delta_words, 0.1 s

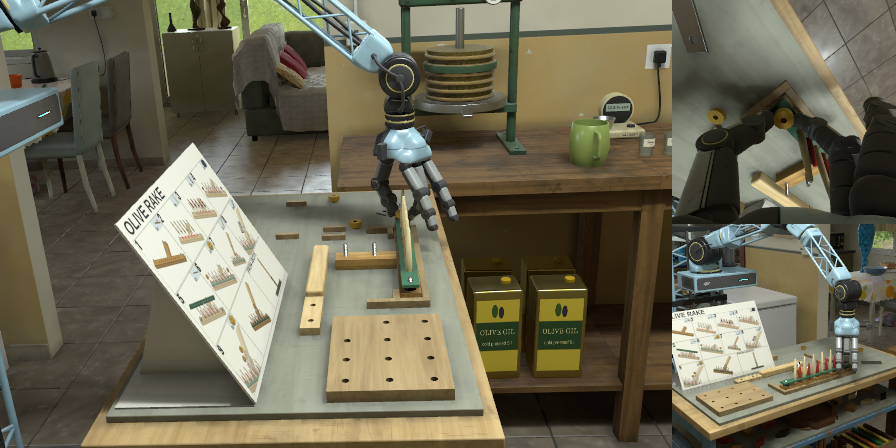R 113 490 1421, 0 100 0, 71 0 -70, 22, tips 0 -24 175, 30 107 171, 0 21 177, -30 101 173. Base. Camera 565, -2 34 94, 100 5 0

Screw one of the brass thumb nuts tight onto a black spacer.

R right 0 cw 9 open 1t500499500i500501500m500501500r500505497
